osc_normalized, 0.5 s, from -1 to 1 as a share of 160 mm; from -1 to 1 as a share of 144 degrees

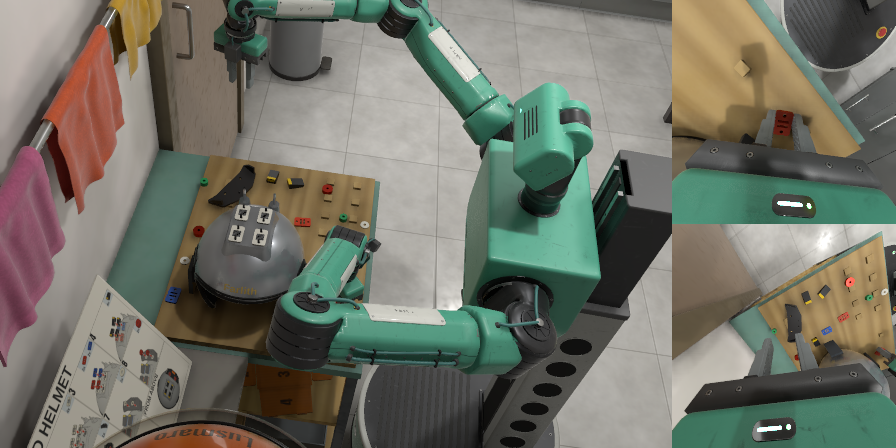R 704 -323 308, -1 1 -100, -96 28 1, 33. L 396 54 31, -1 0 -100, -65 76 0, 25. Base. Camera 388 966 1350, 3 -66 -75, -98 -15 10

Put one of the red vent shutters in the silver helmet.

[0.000, 0.000, 0.000, 0.000, 0.000, 0.000, 0.40, 0.051, 0.011, 0.377, 0.001, 0.001, 0.052, 0.59, 0.000, 0.000, 0.000]
